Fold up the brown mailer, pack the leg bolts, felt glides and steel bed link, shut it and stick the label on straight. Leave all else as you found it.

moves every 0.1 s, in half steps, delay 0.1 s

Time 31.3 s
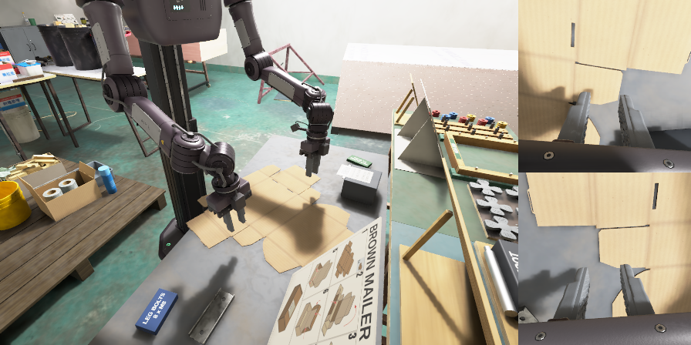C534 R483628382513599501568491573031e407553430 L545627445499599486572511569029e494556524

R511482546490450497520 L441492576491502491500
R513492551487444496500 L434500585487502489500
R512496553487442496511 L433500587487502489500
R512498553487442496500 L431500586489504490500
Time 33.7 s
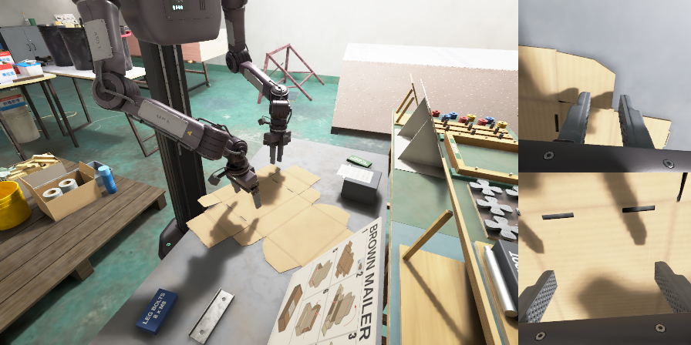C534 R490641422517597515433500575099e405551423 L517641480497599488575510566029e476556558

R500500500 L498500499
hold
R498498499
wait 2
R496516503 L500520500506500505500
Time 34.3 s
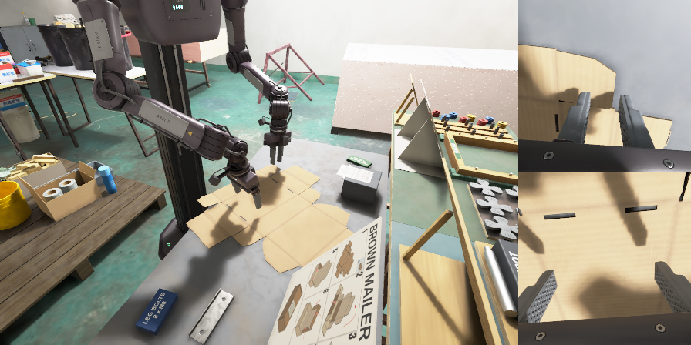C534 R490641422517597515433500575099e405551423 L517641480497599488575510566029e476556557

R496532505 L500540500511500510500
R497532505 L501536498
R498524504 L500524500
R496518505 L498512504500500500500
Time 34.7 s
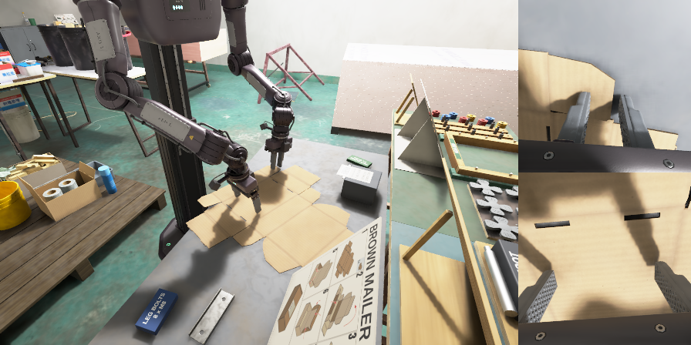C534 R490648423517597515433500575099e407551424 L517648480492599493574511566029e479558552

R494520504 L496504503
R494522504 L490504497
L485504490
L481504489
